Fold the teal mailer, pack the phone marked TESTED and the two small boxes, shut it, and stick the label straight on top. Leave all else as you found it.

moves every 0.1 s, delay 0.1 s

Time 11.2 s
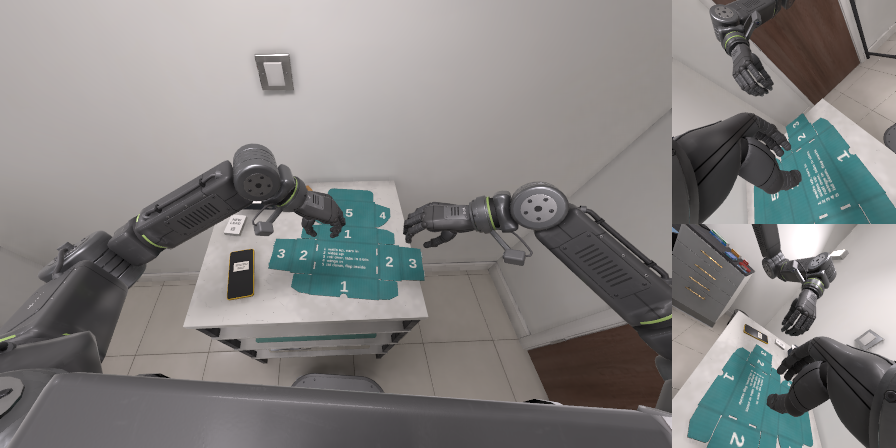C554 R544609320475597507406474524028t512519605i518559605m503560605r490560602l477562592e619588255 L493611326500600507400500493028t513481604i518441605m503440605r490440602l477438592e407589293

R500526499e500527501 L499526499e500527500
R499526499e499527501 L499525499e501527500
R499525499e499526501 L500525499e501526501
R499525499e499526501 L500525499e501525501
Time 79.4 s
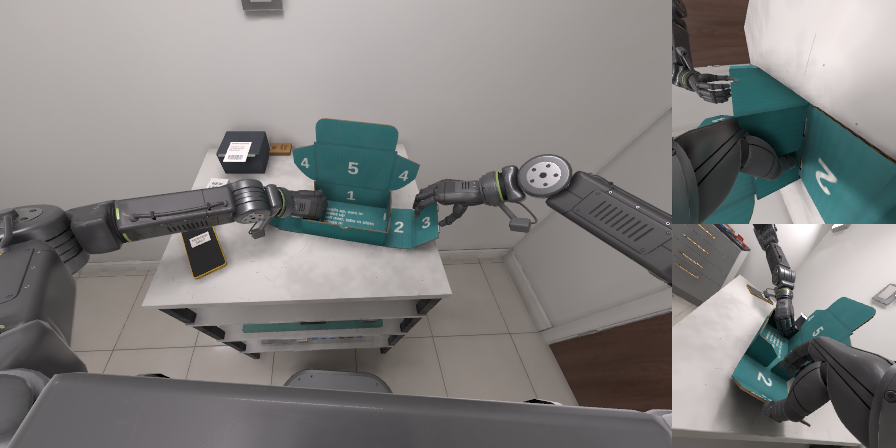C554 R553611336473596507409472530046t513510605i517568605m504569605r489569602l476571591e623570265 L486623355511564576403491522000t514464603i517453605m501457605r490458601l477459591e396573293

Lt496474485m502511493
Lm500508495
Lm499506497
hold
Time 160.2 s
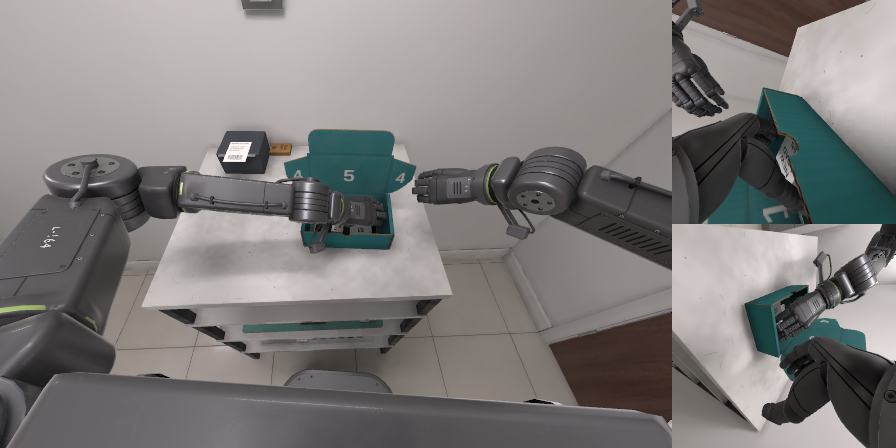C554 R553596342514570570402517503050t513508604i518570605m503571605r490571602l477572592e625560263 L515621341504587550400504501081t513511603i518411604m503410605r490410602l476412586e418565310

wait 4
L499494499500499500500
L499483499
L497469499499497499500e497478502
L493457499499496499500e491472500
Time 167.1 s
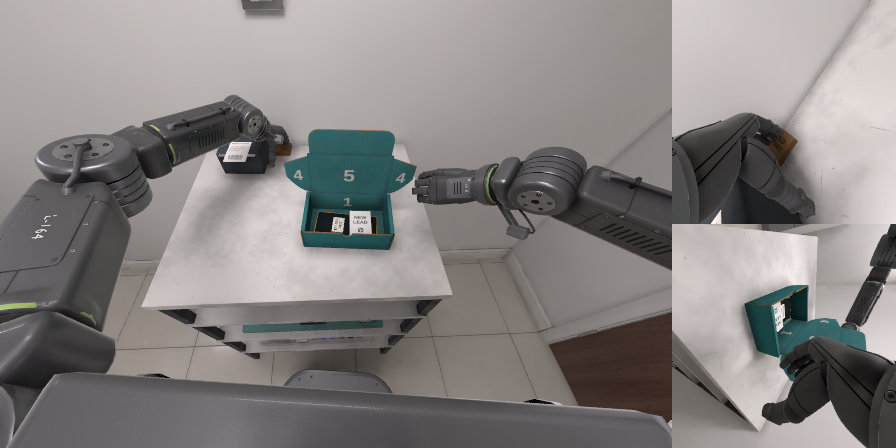C554 R553596342514570570402517503050t513508604i518570605m503571605r490571602l477572592e625560263 L457619402498600504472503404081t513511603i518411604m503410605r490410602l476412586e421559312

L500511498501500500500
L500511498
L500508499
hold
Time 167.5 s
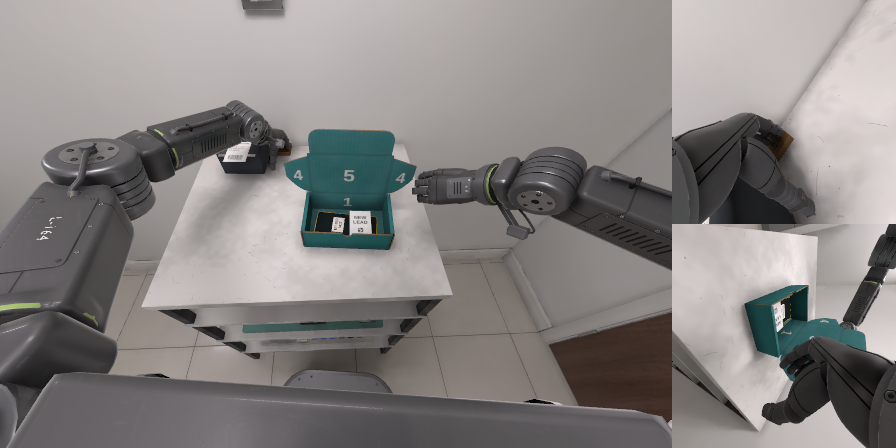C554 R553596342514570570402517503050t513508604i518570605m503571605r490571602l477572592e625560263 L457622402498600504472504404081t513511603i518411604m503410605r490410602l476412586e421561311

L499501498
hold
L500501497m501501501
L503502494
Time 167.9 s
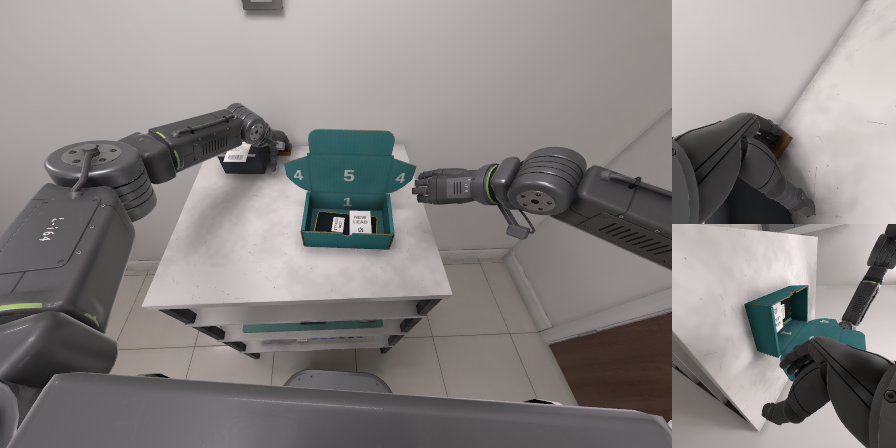C554 R553596342514570570402517503050t513508604i518570605m503571605r490571602l477572592e625560263 L457622403498600505472504404081t513511603i518411604m503410605r490410602l476412586e421561312

L506502490
L510502486m501502501
L512502483
L514502480m501504501
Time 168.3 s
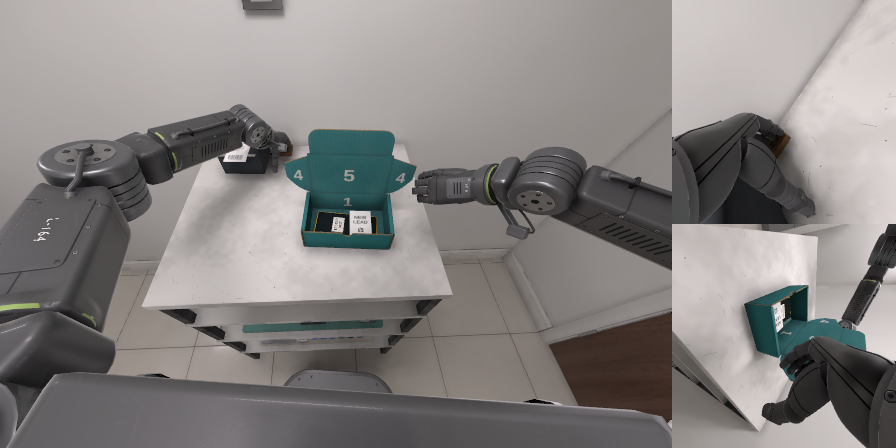C554 R553596342514570570402517503050t513508604i518570605m503571605r490571602l477572592e625560263 L459622400498600506472505404081t513511603i518411604m503408605r490410602l476412586e420560311

L515502479
L515503480
L513503482m501505501
L510503485m501505502
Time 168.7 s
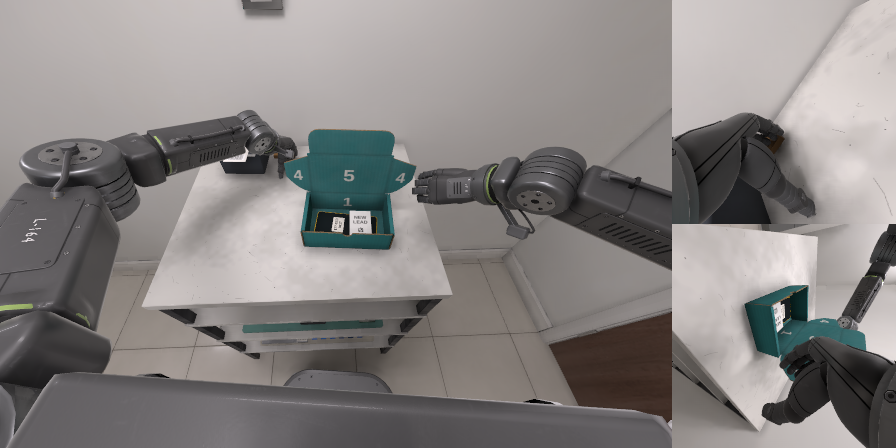C554 R553596342514570570402517503050t513508604i518570605m503571605r490571602l477572592e625560263 L464622395498600506472505404081t513511603i518411604m503408605r490410602l476412586e417559310

L506503489m501505502
Lm501505502
Lm500501500
L500499498m500498499
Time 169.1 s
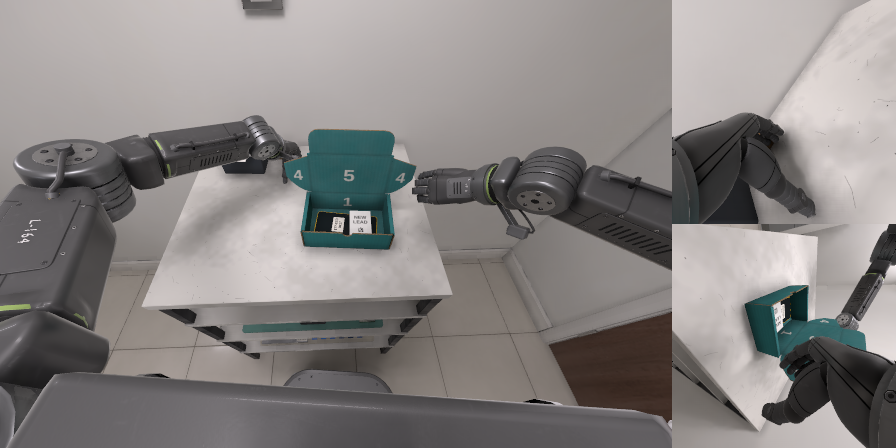C554 R553596342514570570402517503050t513508604i518570605m503571605r490571602l477572592e625560263 L467623391498600505472504404081t513511603i518411604m504413607r490410602l476412586e416559309

Lm499497499
hold
hold
hold
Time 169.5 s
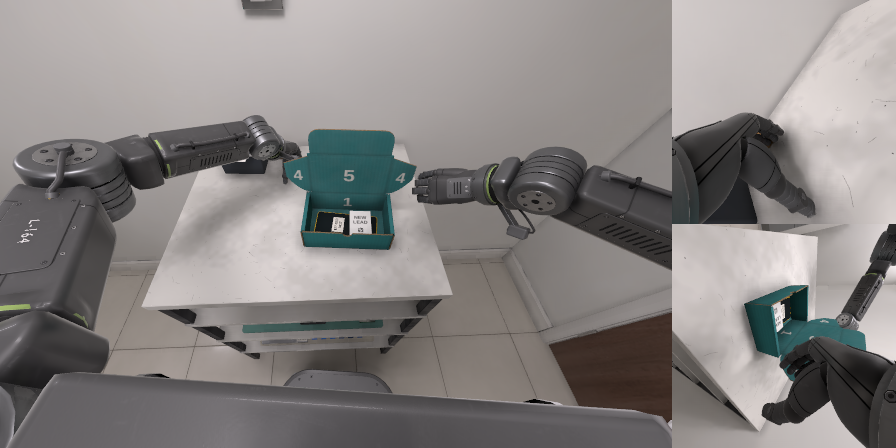C554 R553596342514570570402517503050t513508604i518570605m503571605r490571602l477572592e625560263 L467623390498600505472504404081t513510603i518411604m503411606r490410602l476412586e416559309

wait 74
L499497499
L498488501500499500500
L495478505500498499500
L490479514500496499500
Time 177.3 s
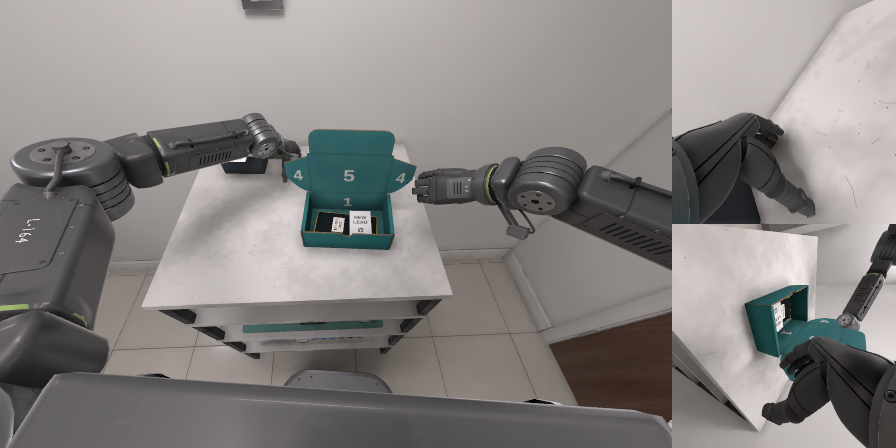C554 R553596342514570570402517503050t513508604i518570605m503571605r490571602l477572592e625560263 L467621391498600505472504404081t513510603i518411604m503411606r490410602l476412586e416559309

L485485524499494498500
L482492531499492498500
L482495531499492497500
L487497522500494498500
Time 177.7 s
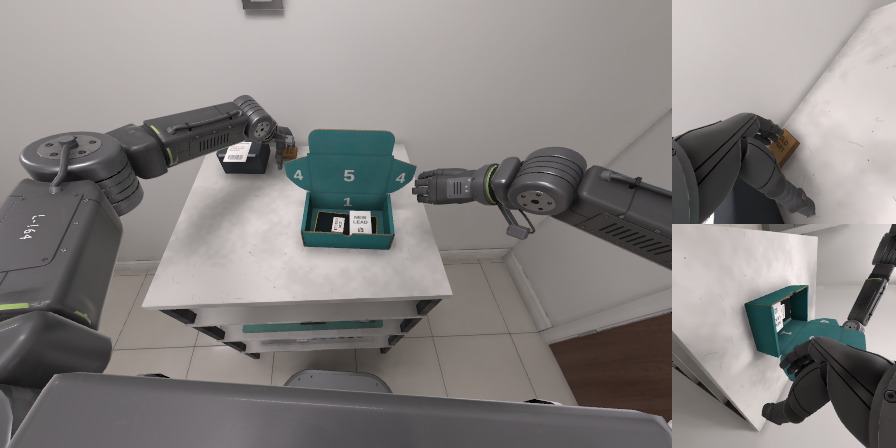C554 R553596342515570570402517503050t513508604i518570605m503571605r490571602l477572592e625560263 L462617399499600503479503402081t513510603i518411604m503411606r490410602l476412586e419557311

L493498510
hold
hold
hold
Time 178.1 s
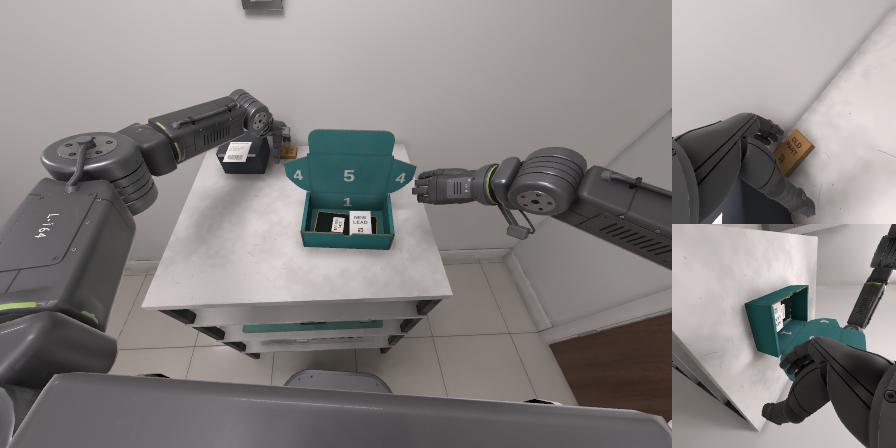C554 R553596341514570570402517503050t513508604i518570605m503571605r490571602l477572592e625560263 L459616403501600503483503401081t513510603i518411604m503411606r490410602l476412586e423559312

hold
hold
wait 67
L501502504500494498500
L503506509501488497500
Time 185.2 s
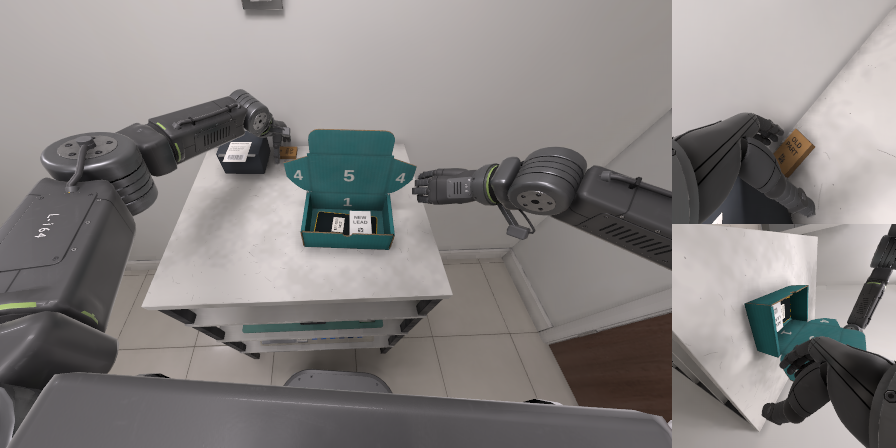C554 R553596342514570570402517503050t513508604i518570605m503571605r490571602l477572592e625560263 L459616404501600503483503401081t513511603i518411604m503411606r490410602l476412586e423559312

L505513511501485496500
L504517510501487497500
L503518506501492498500
L501516502
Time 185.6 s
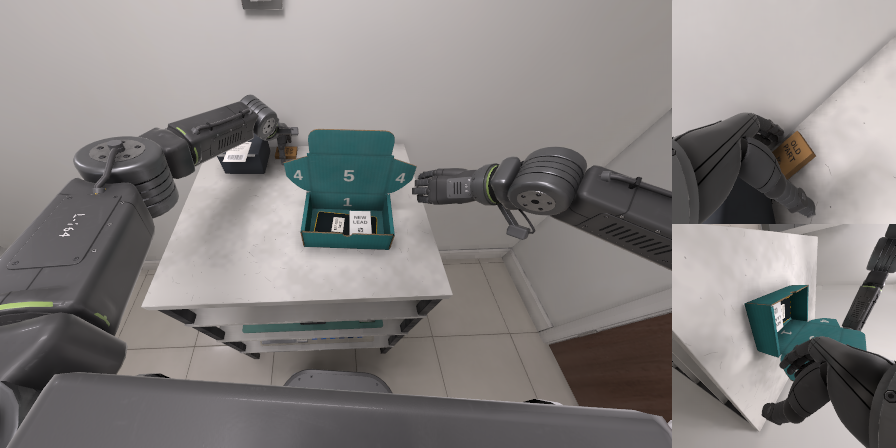C554 R553596342515570570402517503050t513508604i518570605m503571605r490571602l477572592e625560263 L461621407504600504499504400081t513511603i518411604m503411606r490410602l476412586e429561314

L500510499
L499505498
hold
hold
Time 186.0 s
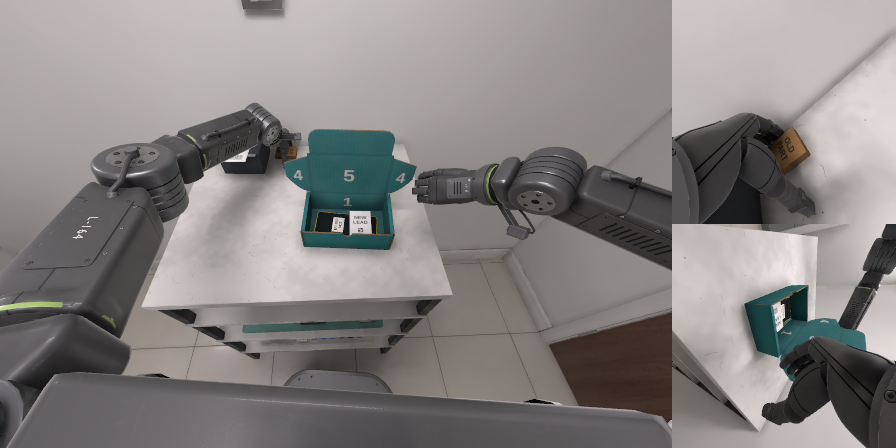C554 R553596341514570570402517503050t513508604i518570605m503571605r490571602l477572592e625560263 L461624408505600505501505400081t513511603i518411604m503411606r490410602l476412586e431564314

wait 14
Lt500491501i500509501m500504499r500505500l500503502
Lt500490501
Li500508501m500505500r500504500l500503502
Lt500493500i500506500m500506500r500504500l500504502
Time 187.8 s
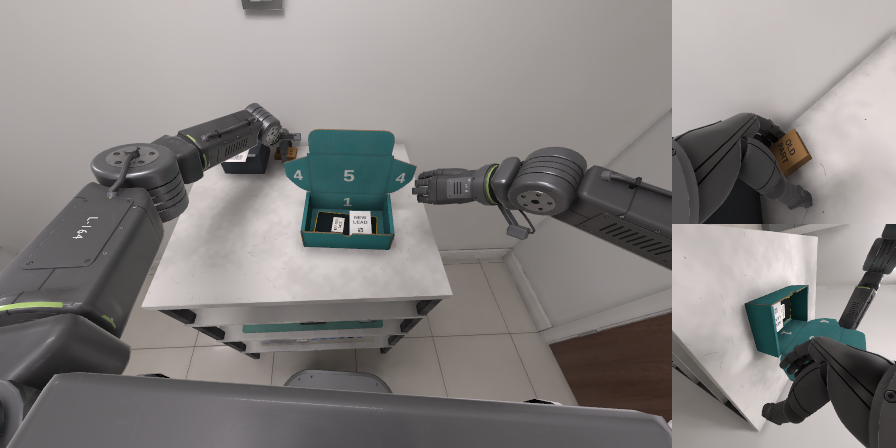C554 R553596341514570570402517503050t513508604i518570605m503571605r490571602l477572592e625560263 L461624408505600505501505400073t513502604i518419605m503415605r490415602l476415587e431564314

Lt500493500i500506500m500506500r500504500l500504502
Lt500493500i500505500m500505500r500504500
Lt500492500i500506500m500506500r500504500l500502501
Lt500492500i500506500m500505500r500504500l500503501
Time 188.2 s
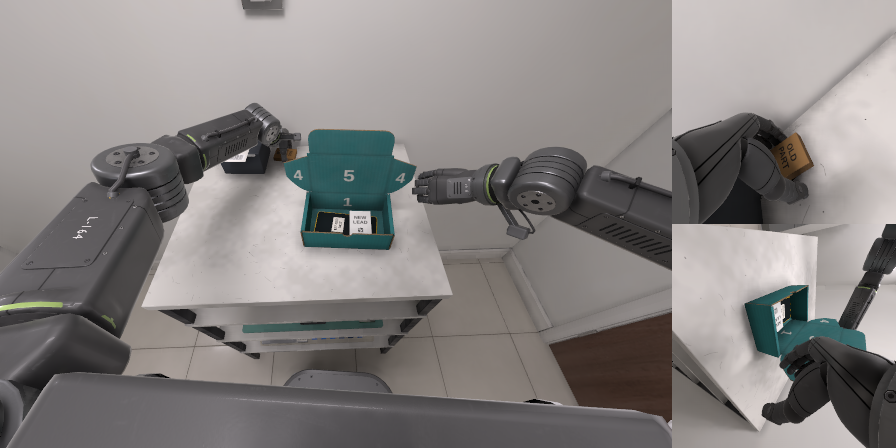C554 R553596342514570570402517503050t513508604i518570605m503571605r490571602l477572592e625560263 L461624408505600505501505400059t513495604i518426605m503421605r490419602l476419589e431564314

Li500505500m500505500r500504500l500503501
Lt500494500i500505500m500505500r500504500l500503501
Li500505500m500505500r500504500l500506502
Lt500501500i499500500m500505500r500504500l500509501
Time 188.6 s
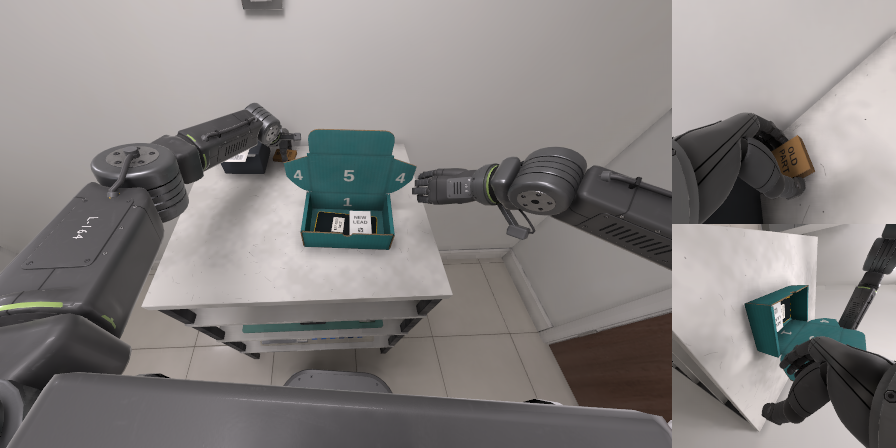C554 R553596342514570570402517503050t513508604i518570605m503571605r490571602l477572592e625560263 L461624408505600505501505400047t513490604i518431605m503428605r490424602l476422591e431564314

Li500499500m500505500r500505500
Lt500498500i500501500m500499500r500507500l500506500
Lt500492500i500504500m500499500r500509500l500504500
Lr500501500
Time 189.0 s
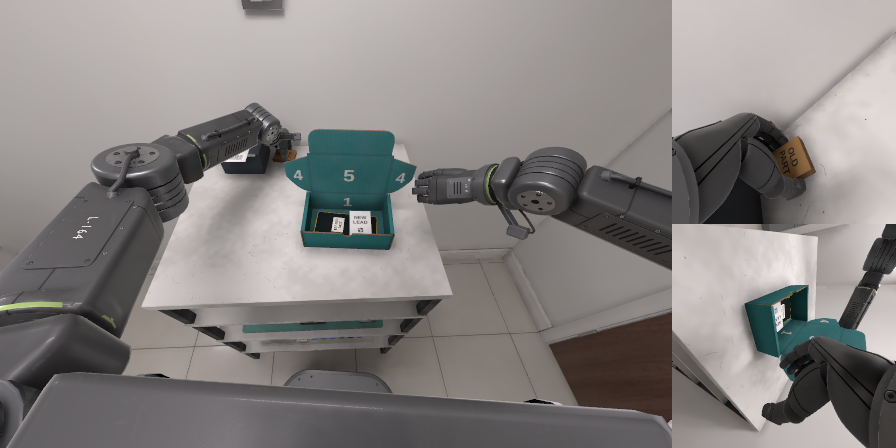C554 R553596342514570570402517503050t513508604i518570605m503571605r490571602l477572592e625560263 L461624408505600505501505400047t513491604i518432605m503430605r490430602l476432592e431564314

Lt500493500m500501500r500501500
Li500503500
hold
Lm500501500
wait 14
L500496499
L500486499
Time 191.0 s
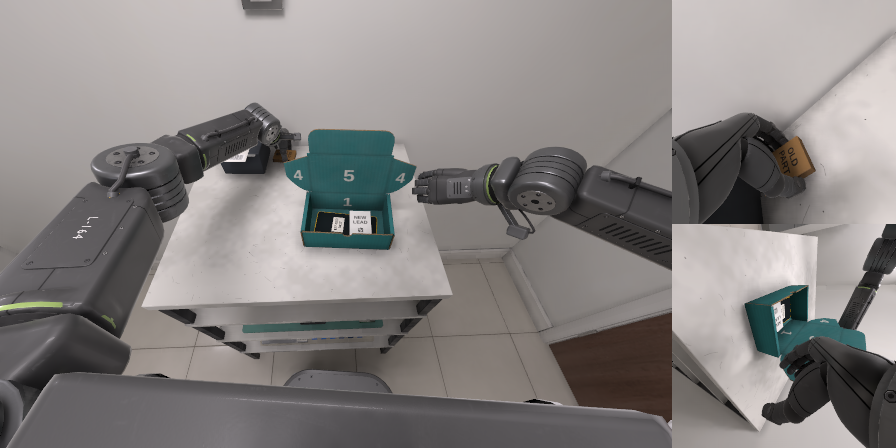C554 R553596342514570570402517503050t513508604i518570605m503571605r490571602l477572592e625560263 L461624408505600505501505400045t513490605i518433605m503430605r490430603l477434592e431564314

L499472498e494483502
L499459496
L498451489
L496453473
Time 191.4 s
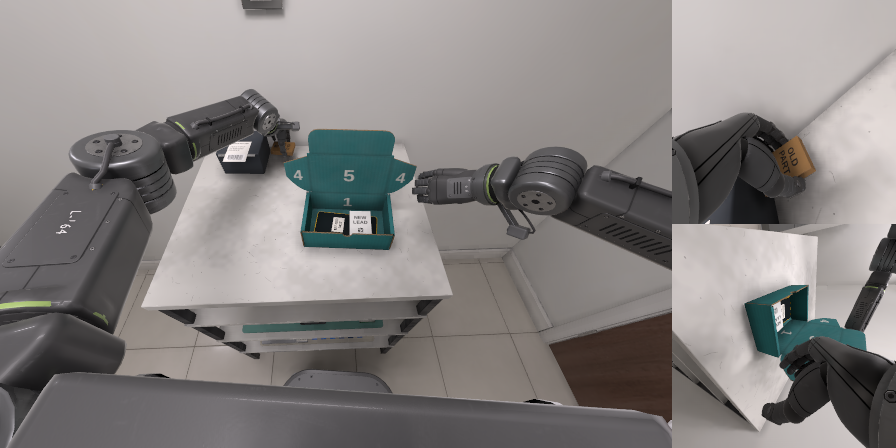C554 R553596341514570570402517503050t513508604i518570605m503571605r490571602l477572592e625560263 L461615408504600505501505400045t513489605i518433605m503430605r490430603l477434592e429559314

L494460457499501499500
L491473444497504497500e446480476
L490484438496508495500t499494500e446486471
L492493434497510494500e448492467
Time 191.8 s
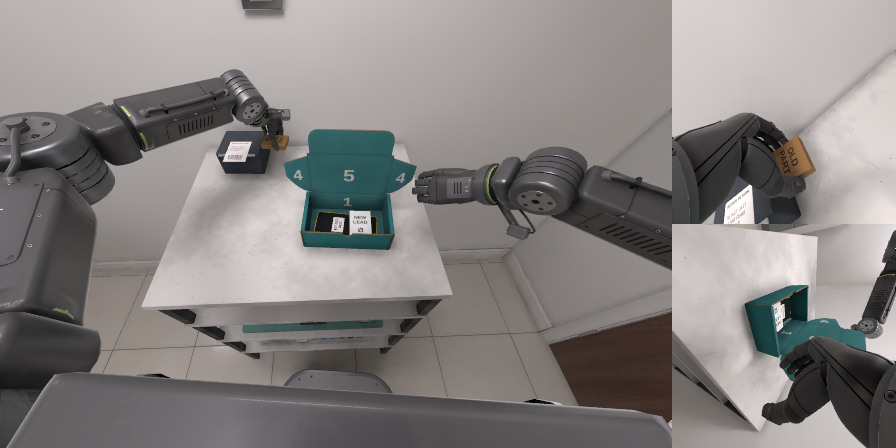C554 R553596341514570570402517503050t513508604i518570605m503571605r490571602l477572592e625560263 L459602394506600504499504400045t513489605i518433606m503430605r490430603l477434592e414550309

L496499433499511495500
L500502432501511496500
L502503433502510497500
L504502433502509499500
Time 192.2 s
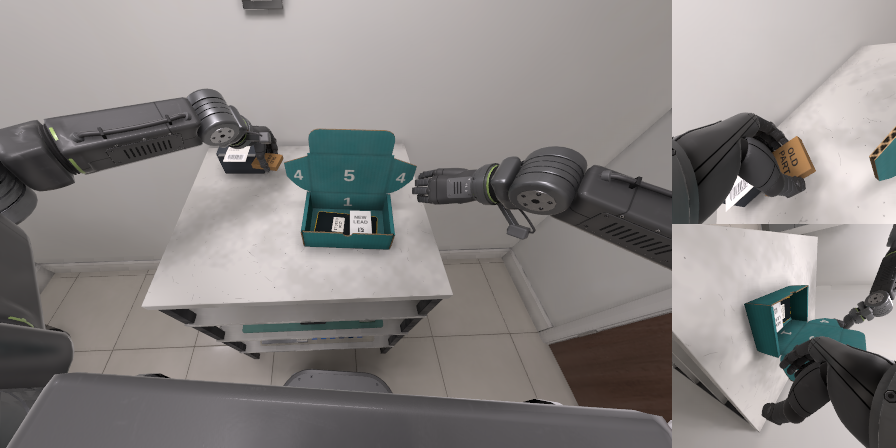C554 R553596342514570570402517503050t513508604i518570605m503571605r490571602l477572592e626560263 L458602371512599503487505401045t513489605i518433606m503430605r490430603l477434592e397548297

L508501434501508500500
L516499436499506501500e484499481
L528498443497504501500e497497497
L541498455496500502500e517495519
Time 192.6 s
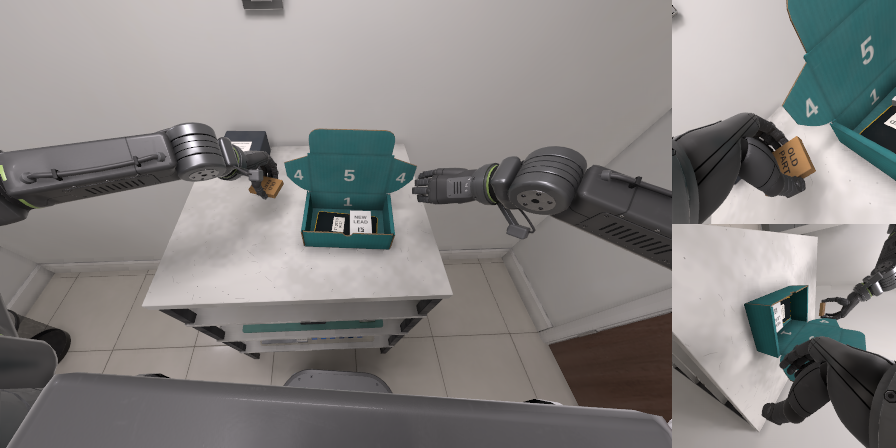C554 R553596342514570570402517503050t513508604i518570605m503571605r490571602l477572592e626560264 L462602350512599504478507403045t513489605i518433606m503430605r490430603l477434592e388550287

L553499468495497503500
L561501482497492504500e550493550
L565504491499488504500e568484555
L566508498502486503500e579474551
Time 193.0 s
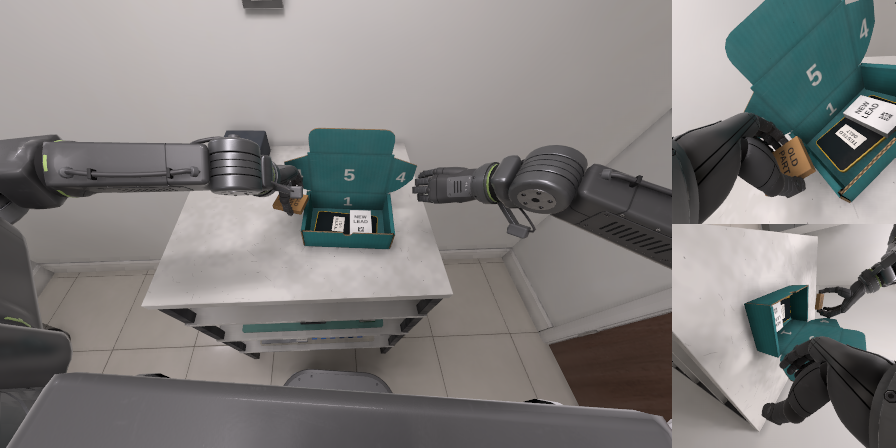C554 R553596342515570570402517503050t513508604i518570605m503571605r490571602l477572592e625560264 L480602340508600500483502401045t513489605i518433606m503430605r490430603l477434592e396548296

L557508501504487503500e576473539
L536505502504491502500e551481522
hold
hold
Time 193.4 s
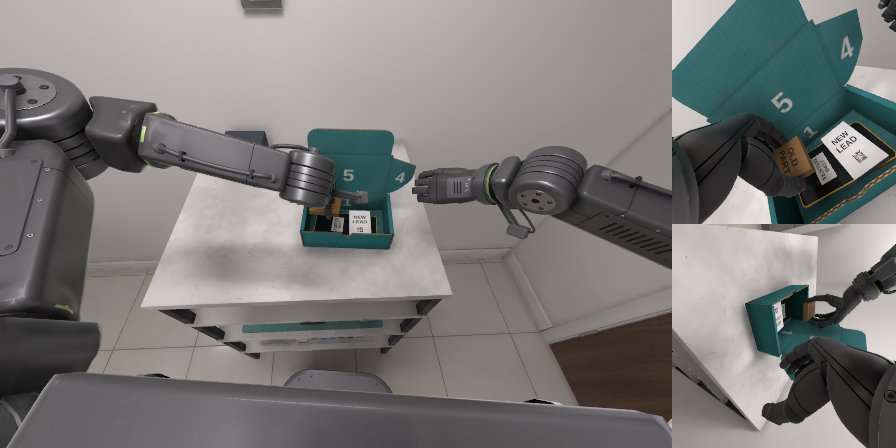C554 R553596342514570570402517503050t513508604i518570605m503571605r490571602l477572592e625560263 L497604341504600504497504400045t513489605i518433606m503430605r490430603l477434592e420540311

L498500499
hold
hold
hold
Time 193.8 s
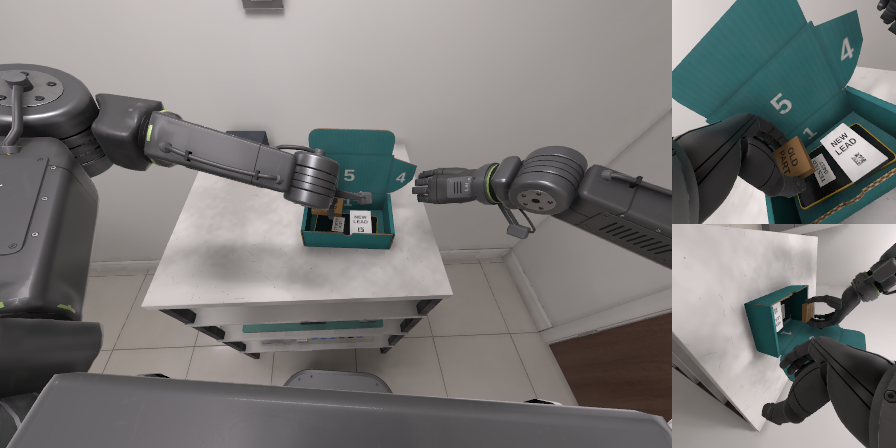C554 R553596342515570570402517503050t513508604i518570605m503571605r490571602l477572592e625560263 L498604341505600505498505400045t513489605i518433606m503430605r490430603l477434592e422539312

hold
L498500500
hold
hold
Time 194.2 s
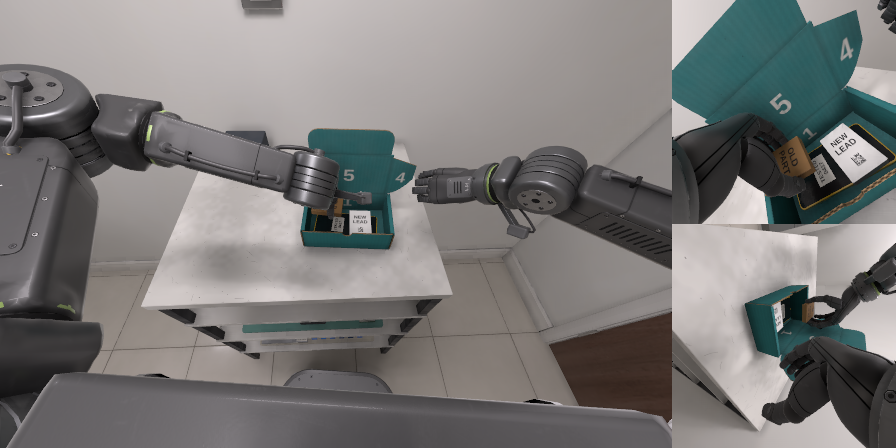C554 R553596342514570570402517503050t513508604i518570605m503571605r490571602l477572592e625560263 L497604341505600505498505400045t513489605i518433606m503430605r490430603l477434592e422539312

hold
L502512498500494500500e515499505
L503525498500488500500e526497508
L503535498500489500500e531494508
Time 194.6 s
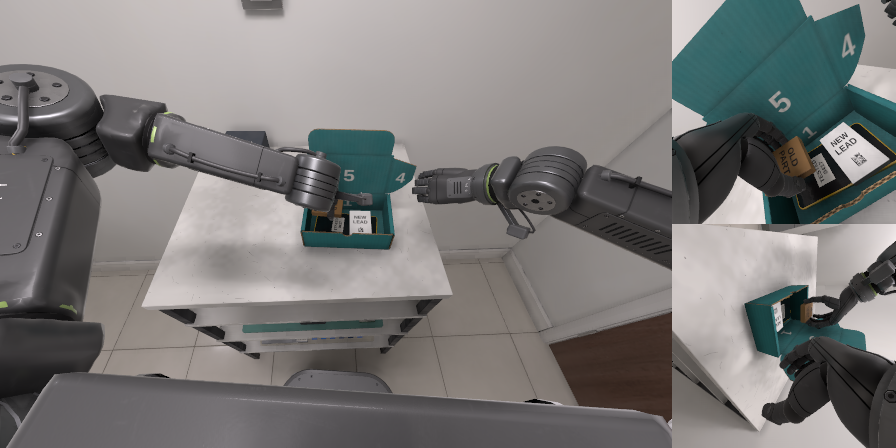C554 R553596342515570570402517503050t513508604i518570605m503571605r490571602l477572592e625560263 L498607341504600505501505400045t513489605i518433606m503430605r490430603l477434592e423540312

L501537499e528495506
L499531499e520500504
L498524499
L498515499
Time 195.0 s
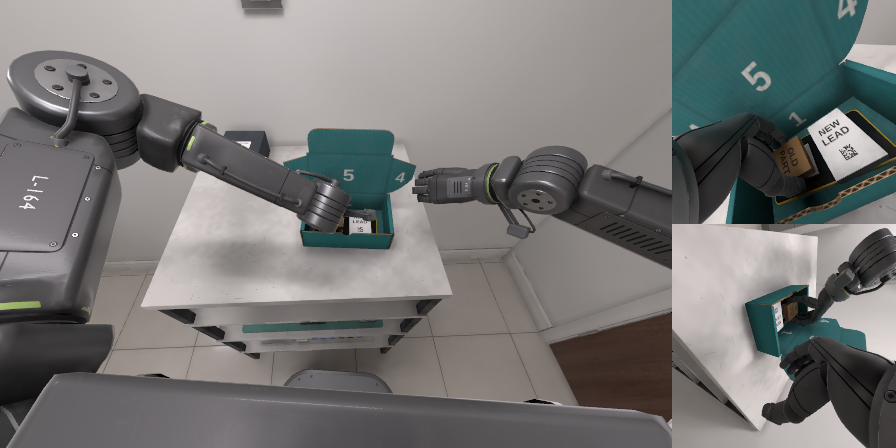C554 R553596342514570570402517503050t513508604i518570605m503571605r490571602l477572592e625560263 L498618341504600505509505401045t513489605i518433606m503430605r490430603l477434592e432538314

L499507499
hold
hold
hold
L499500500
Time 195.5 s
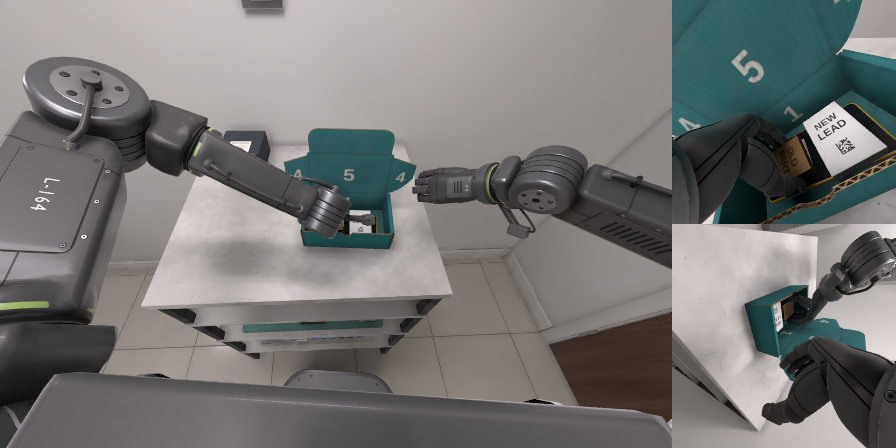C554 R553596342514570570402517503050t513508604i518570605m503571605r490571602l477572592e625560264 L498621341504600505509505400045t512489605i518433606m503430605r490430603l477434592e433540315

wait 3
L499500499t500497500i500502500r500501500
Lt500499500i500501500r500501500
Lt500501500i500499500m500499500r500499500l500499500
Lt500502500i500498500m500498500r500498500l500498500
Lt500502500i500497500m500497500r500497500l500497500
Lt500503500i500497500m500497500r500497500l500497500
Lt500506500i500496500m500497500r500496500l500496500
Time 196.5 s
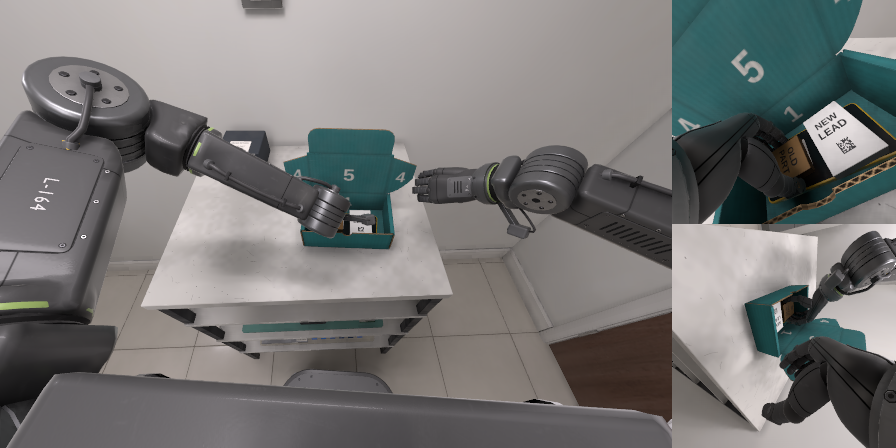C554 R553596342514570570402517503050t513508604i518570605m503571605r490571602l477572592e625560263 L498621341504600505509505401049t513490605i518430606m503428605r489427603l476432592e433539315

Lt500507500r500499500
Lt500507500
Lt500503500i500499500l500498500
L499500499i500499500l500499500
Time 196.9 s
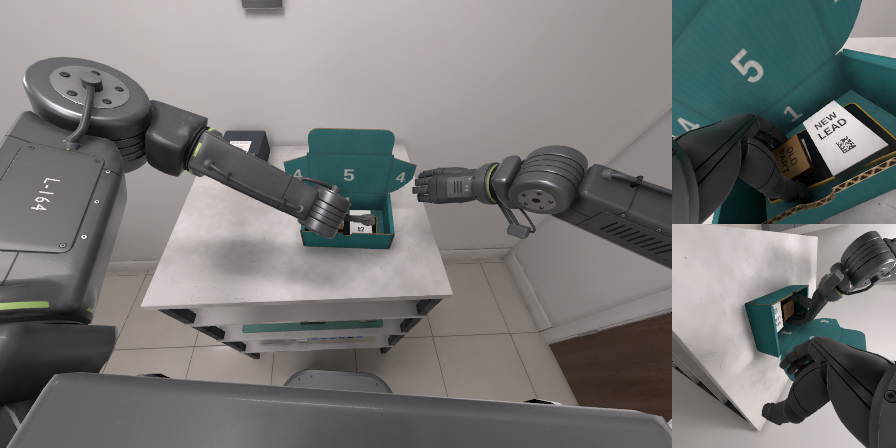C554 R553596342514570570402517503050t513508604i518570605m503571605r490571602l477572592e625560263 L498621341504600505509505401058t513497605i518426606m503426605r489426603l476427592e433540315

hold
L499496499
L499486499
L499474499501502500500t500499500l500499500
L496462499501503500500l501498500e489474492
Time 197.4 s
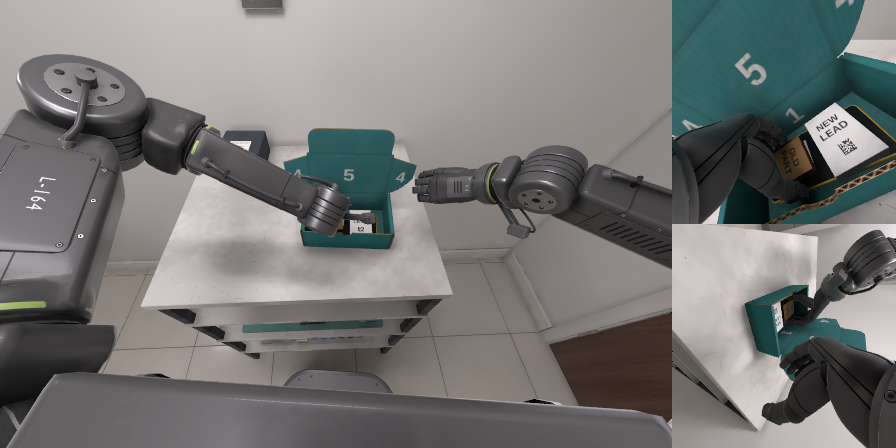C554 R553596342514570570402517503050t513508604i518570605m503571605r490571602l477572592e625560263 L498619341504600505509505401058t513497605i518426606m503426605r489426603l476428592e433539315

L487456500501506500500
L469455503502511500500
L451461505503517500500l500498500
L434471506503521500500
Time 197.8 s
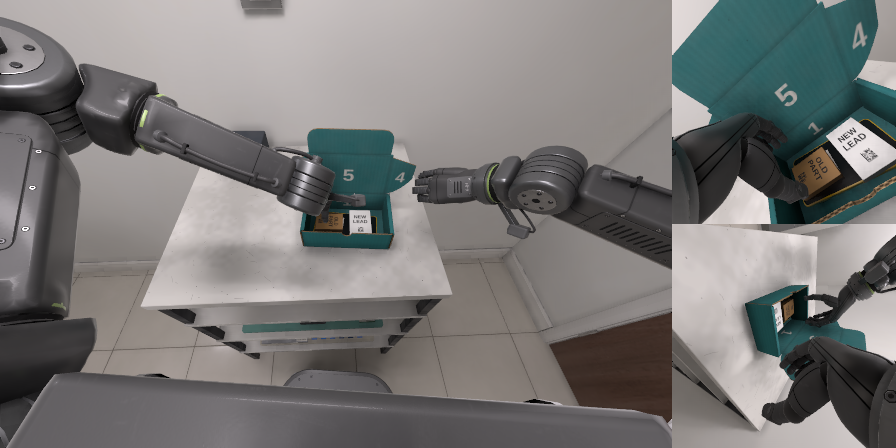C554 R553596342514570570401517503050t513508604i518570605m503571605r490571602l477572592e625560263 L492604342504600507500507400058t513496605i518426606m503426605r489426603l477425592e424530310

L426479507503523500500e411510443
L422484507503523500500e412527433
L431487507504520500500e431531437
L454491504503513500500
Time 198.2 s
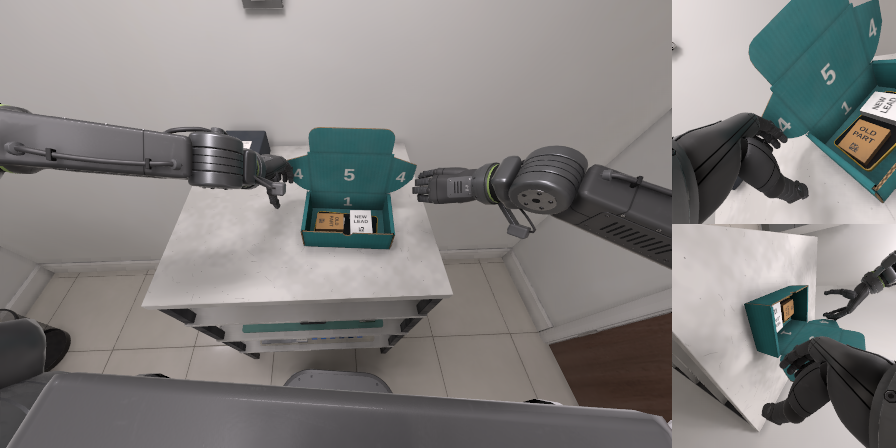C554 R553596342514570570402517503050t513508604i518570605m503571605r490571602l477572592e626560263 L468597344507599508473510404058t513496605i518426606m503426605r489426603l477425592e396531292

L478496502
hold
hold
hold
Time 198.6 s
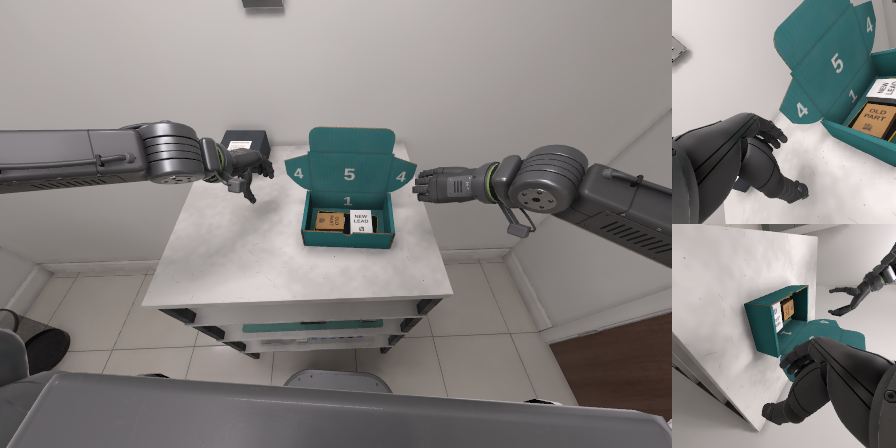C554 R553595342515570570402517503050t513508604i518570605m503571605r490571602l477572592e625560264 L460595345508599510465512407058t513496605i518426606m503426605r489426603l477425592e385536281

hold
B493499501
B479498502
B463497504
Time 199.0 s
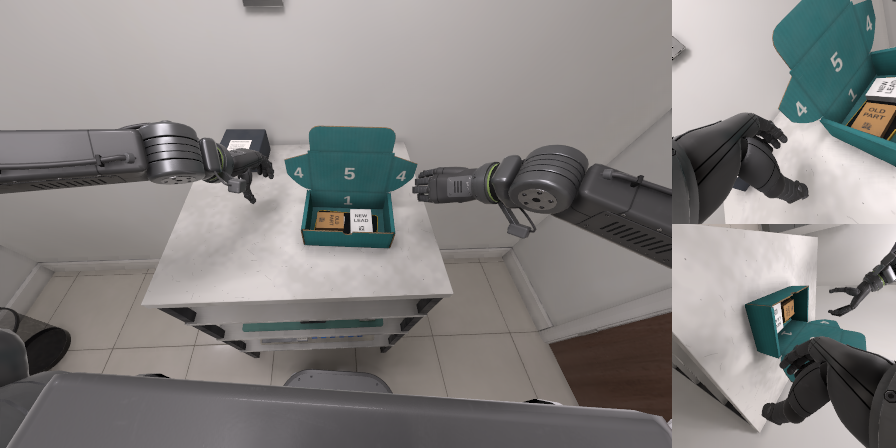C554 R553596341515570570402517503050t513508604i518570605m503571605r490571602l477572592e626559263 L460596344507599509465511407058t513496605i518426606m503426605r489426603l477425592e385536280

B454496505
B452496506
B460496505
B474498503
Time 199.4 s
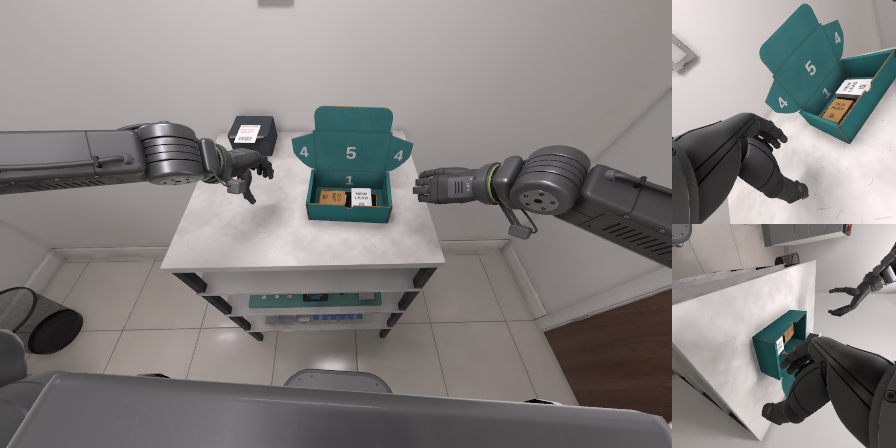C554 R553595342515569570402517503050t513508604i518570605m503571605r490571602l477572592e626560267 L460595345507599511466513407058t513496605i518426606m503426605r489426603l477425592e385536285

hold
hold
hold
hold
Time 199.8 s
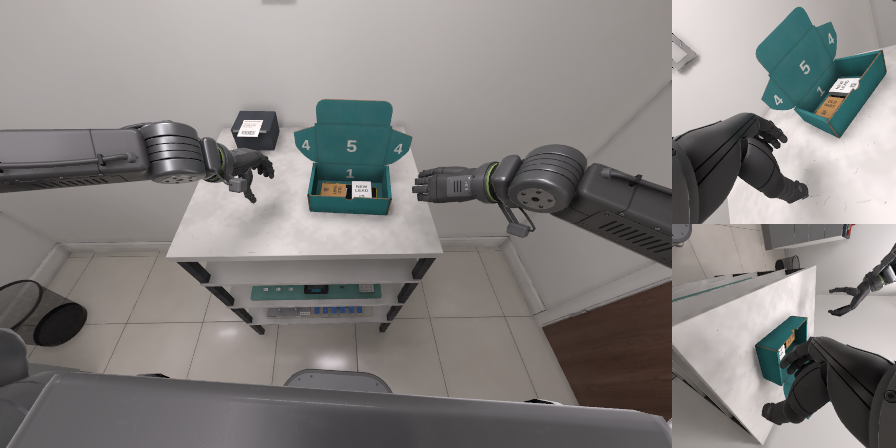C554 R553596342515570570402517503050t513508604i518570605m503571605r490571602l477572592e625560263 L460596345507599510466512407058t513496605i518426606m503426605r489426603l477425592e385536281

hold
hold
hold
hold
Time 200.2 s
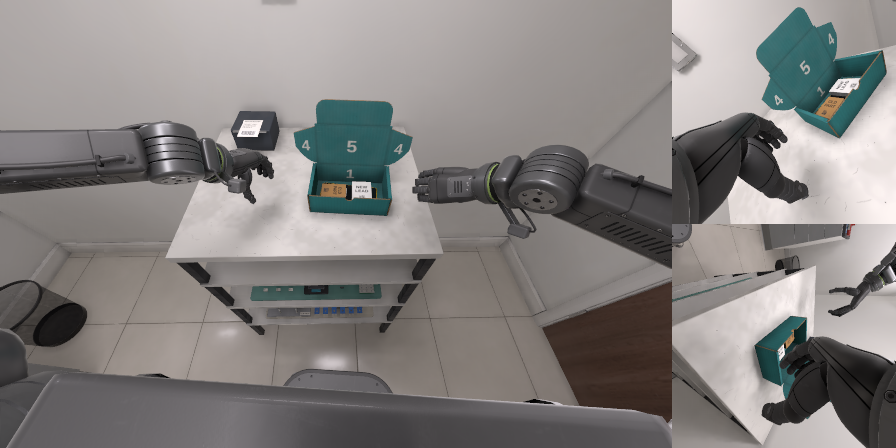C554 R553595342515570570402517503050t513508604i518570605m503571605r490571602l477572592e626560264 L460595345507599510466512407058t513496605i518426606m503426605r489426603l477425592e385536281

hold
hold
hold
R496501505495511507500t500496500i500504500m500503500r500503500l501501500 L503500523501501500500t500498500i500503500m500504500r500503499l500503500
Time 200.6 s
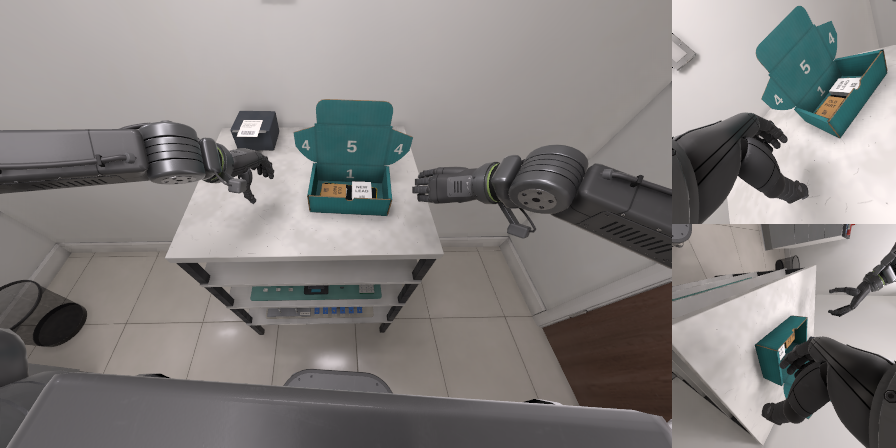C554 R553595342515570570402517503050t513508604i518570605m503571605r490571602l477572592e625560263 L460595345507599510466512407058t513496605i518426606m503426605r489426603l477425592e385536281

R491503512491523515500m500504500r500504500 L506501548501502501500t500492500i500508500m500510500r500509499l500509500
R489504518487531520500 L508502567t500490500i500510500m500510500r500510500e534490539
R489505519486534522500 L509501573502502501500t500491500i500504500m500505500r500505500e539491540
R489503517486534522500 L509500573503502501500t500497500i500504500m500503500r500503500
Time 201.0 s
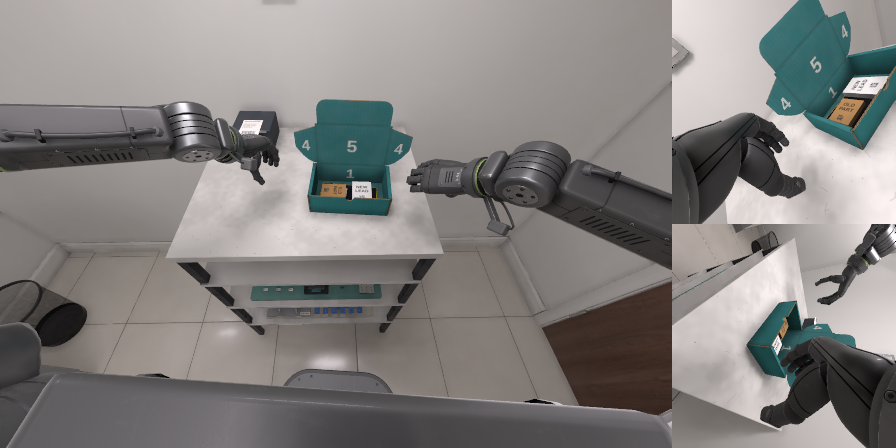C554 R551597346519580557404503527057t512505604i518574605m503574605r490575602l478574592e623562268 L461596361507599510464511408041t513488605i518434606m503435605r489434602l477434592e391535288

R489503515486534522500 L508499568503502501500t500497500
R490503515486534522500 L506499547t500497499i500504499
R491503516486534522500 L503499525t500498500i500501500
R491503516487534522500 L501499508502500500500
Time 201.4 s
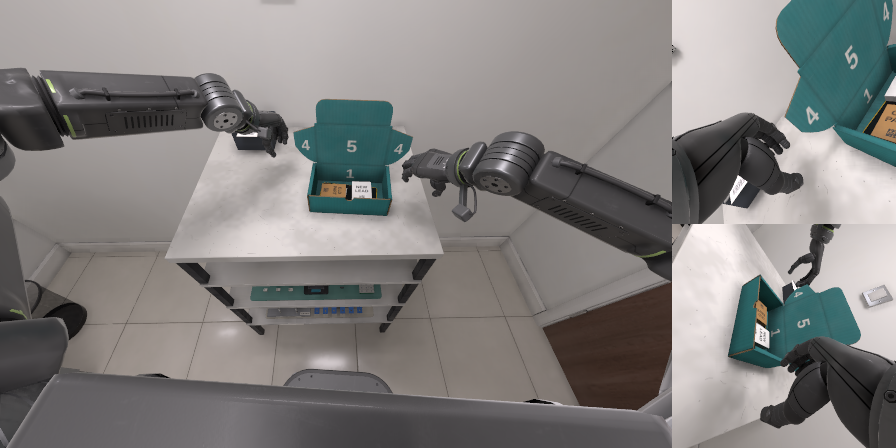C554 R547599351515593534424488564057t512504604i518574605m503575605r490575602l478574592e618566275 L463596381506599511461512409034t513484605i518438605m503437605r490436602l477434592e404534300

R491503515487534522500 Lt500501500
R491504515486534522500
R492505516486534521500
R492505516486534521500e482510517
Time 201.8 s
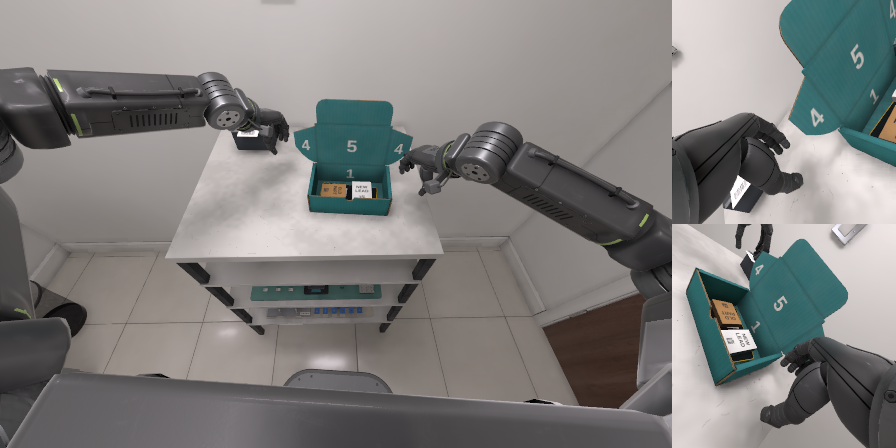C554 R544600356499599514460487590057t512504604i518574605m503575605r490575602l478574592e613571281 L464596383505599513461514409035t513485605i518437606m503437605r490436602l477434592e405534301

R490506516487534521500e481509517 L500499499
R483510515487532520500e478509519
R478515514489529518500e477507520
R481516510492519512500e483504515
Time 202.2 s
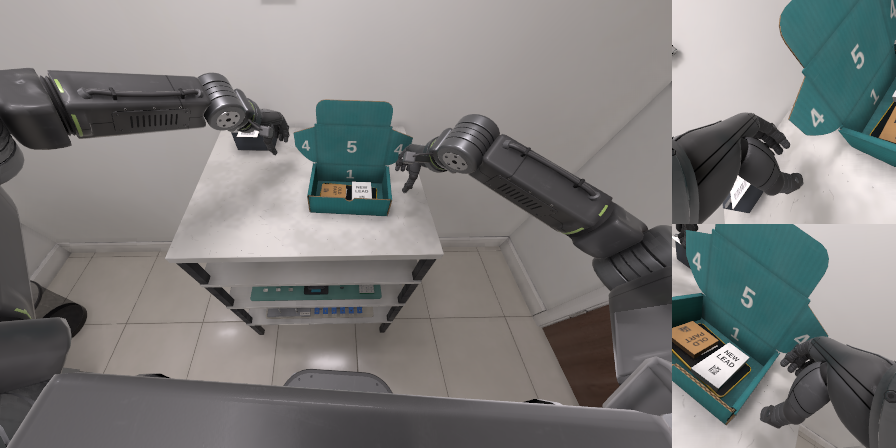C554 R539604361478598502500498600057t513504604i518574605m503575605r490575602l478574592e606575287 L464596383505599513461514409035t513485605i518437606m503437605r490436602l477434592e405534301

R489516505497510506500
R497514501
R500512499
R500511498
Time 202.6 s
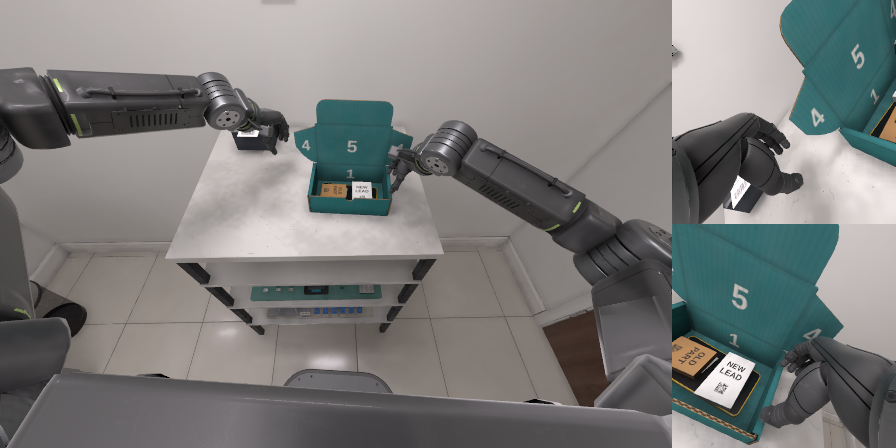C554 R535608363471596502513502599057t513504604i518574605m503575605r490575602l478574592e602576290 L464596383506599513461514409035t513485605i518437606m503437605r490436602l477434592e405534301

hold
Ri499500500
hold
Rt499499501i498501500
hold
